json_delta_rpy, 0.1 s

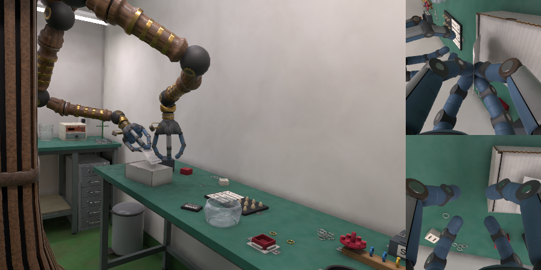R 553 2 977, 6 -5 -100, 40 92 -2, 58, tips 0 -39 179, 38 0 179, 0 39 179, -38 0 179. L 490 158 987, 33 -80 -50, -77 8 -63, 3, tips 0 12 177, 12 1 177, 1 -11 178, -11 0 177. Base. Camera -51 -1320 1270, 51 85 -12, 86 -51 6

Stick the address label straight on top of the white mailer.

{"right": {"position": {"x": -3.1, "y": 6.1, "z": -3.6}, "rotation": {"roll": 0.1, "pitch": 0.6, "yaw": -0.5}}, "left": {"position": {"x": -0.1, "y": 1.0, "z": -7.2}, "rotation": {"roll": 0.0, "pitch": 0.0, "yaw": -0.5}, "grip": 0.00}}
